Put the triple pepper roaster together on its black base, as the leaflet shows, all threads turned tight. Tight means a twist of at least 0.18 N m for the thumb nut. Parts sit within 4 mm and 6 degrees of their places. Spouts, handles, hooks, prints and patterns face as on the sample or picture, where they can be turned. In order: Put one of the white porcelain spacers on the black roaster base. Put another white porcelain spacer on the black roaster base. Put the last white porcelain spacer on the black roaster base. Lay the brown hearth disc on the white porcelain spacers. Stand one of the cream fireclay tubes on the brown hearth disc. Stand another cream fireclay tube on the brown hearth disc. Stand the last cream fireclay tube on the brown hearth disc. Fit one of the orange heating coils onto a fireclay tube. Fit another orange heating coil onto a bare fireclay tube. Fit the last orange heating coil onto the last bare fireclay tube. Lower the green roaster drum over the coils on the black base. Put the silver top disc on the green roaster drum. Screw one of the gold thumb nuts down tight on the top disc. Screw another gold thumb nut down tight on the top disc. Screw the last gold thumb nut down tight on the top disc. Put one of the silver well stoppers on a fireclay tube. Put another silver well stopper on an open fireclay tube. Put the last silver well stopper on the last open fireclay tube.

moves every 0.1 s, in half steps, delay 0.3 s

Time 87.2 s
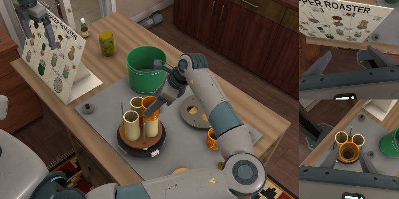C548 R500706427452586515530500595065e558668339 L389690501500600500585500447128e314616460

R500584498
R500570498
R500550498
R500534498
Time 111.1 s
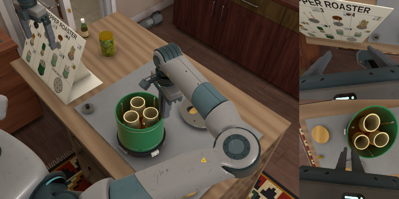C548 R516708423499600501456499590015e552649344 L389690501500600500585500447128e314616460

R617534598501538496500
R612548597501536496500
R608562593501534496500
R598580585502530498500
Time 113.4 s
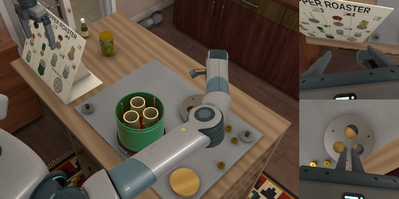C548 R563748464500600500504500600015e542673381 L389690501500600500585500447128e314616460

hold
hold
hold
R497506496502500500500
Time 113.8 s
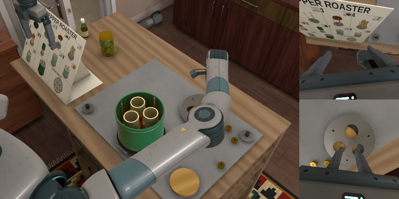C548 R563748464500600500504500600043e542673381 L389690501500600500585500447128e314616460

R497514496
R499524496
R499528496
R499526496
R499520496
R500512498
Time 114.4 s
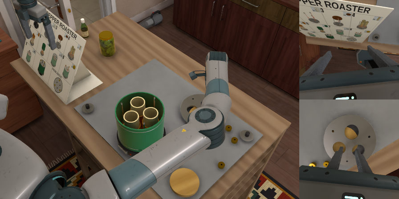C548 R563751463500600500504500600043e542675380 L389690501500600500585500447128e314616460

hold
hold
hold
R497498496500500500475
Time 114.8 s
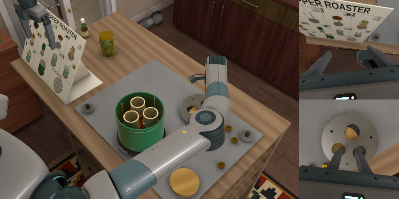C548 R563755463500600500504500600043e542677380 L389690501500600500585500447128e314616460

hold
hold
R500498498
R500496498
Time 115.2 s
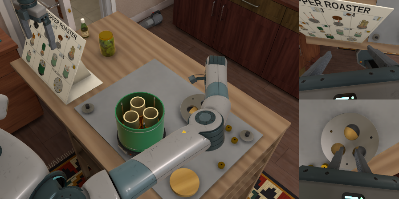C548 R563755463500600500504500600030e542677381 L389690501500600500585500447128e314616460

R500482498
R500462498
R497424496
R493388495
R484358493502498502500
R475346486500494502500
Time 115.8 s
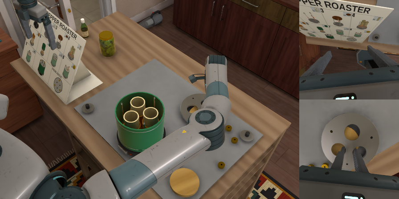C548 R563753463500600500504500600030e542676381 L389690501500600500585500447128e314616460

R460346481500490500500
R444352474500486500500
R424368464500478500500e496424470
R406386455500470502500
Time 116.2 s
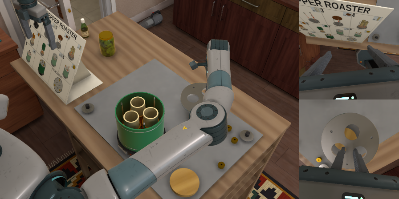C548 R561732463500600501503499600030e542665378 L389690501500600500585500447128e314616460

R384412447498460502500
R370438439498454502500
R362464437498448500500
R357484434498446502500
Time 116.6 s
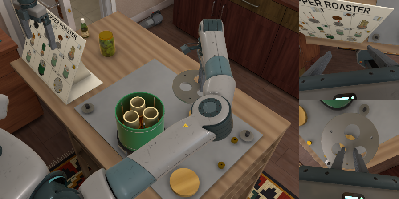C548 R550710458501600501491499600030e542652372 L389690501500600500585500447128e314616460

R353498433498446502500e506490478
R355504434498448502500e502490487
R364508437498454502500e498492498
R377512444498460502500e495496507
